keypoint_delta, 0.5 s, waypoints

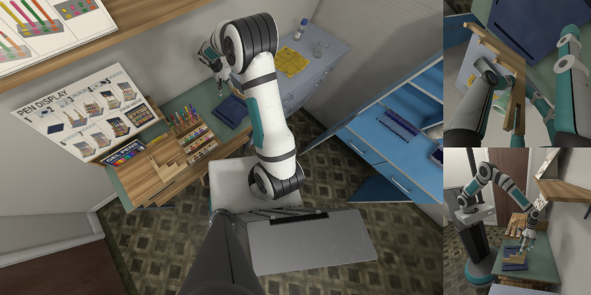R 50 688 684, 46 87 19, -49 7 87, 11, tips 0 -17 146, 97 -32 142, 9 12 147, -3 7 141, -89 -29 145. Base. Camera 1706, 0 93 36, 100 0 0

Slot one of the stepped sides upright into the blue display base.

R500514507494501512506499492t501515491i503499497m490479486r502500499l500500500 B500500500
